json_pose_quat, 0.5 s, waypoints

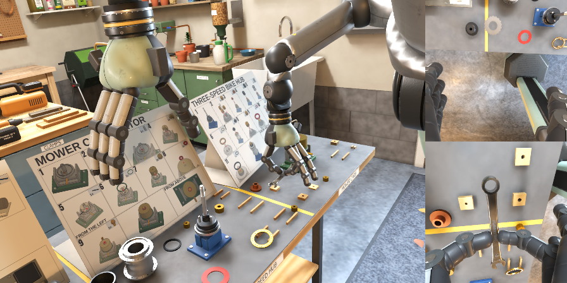R 478 -65 70, -12 12 -99, -99 -9 11, 4, tips 0 -13 129, 23 78 145, 0 9 132, -23 77 145. L 386 399 360, -1 0 -100, 0 -100 0, 126, tips 0 76 145, 23 -74 147, 0 -74 147, -23 -74 147. Base. Camera 23 641 535, 66 -65 -39, -73 -68 -11
{"right": {"position": [0.478, -0.065, 0.070], "rotation": [0.002, -0.732, 0.676, 0.084], "gripper": 0.004, "thumb": [0.000, -0.013, 0.129], "index": [0.023, 0.078, 0.145], "middle": [0.000, 0.009, 0.132], "ring": [-0.023, 0.077, 0.145]}, "left": {"position": [0.386, 0.399, 0.360], "rotation": [0.002, -1.000, 0.001, 0.004], "gripper": 0.126, "thumb": [0.000, 0.076, 0.145], "index": [0.023, -0.074, 0.147], "middle": [0.000, -0.074, 0.147], "ring": [-0.023, -0.074, 0.147]}, "base": [0.000, 0.000, 0.000]}

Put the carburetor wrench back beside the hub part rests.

{"right": {"position": [0.467, -0.029, 0.017], "rotation": [0.001, -0.735, 0.672, 0.092], "gripper": 0.000, "thumb": [0.000, -0.008, 0.126], "index": [0.023, 0.079, 0.145], "middle": [0.000, 0.001, 0.127], "ring": [-0.023, 0.078, 0.145]}}
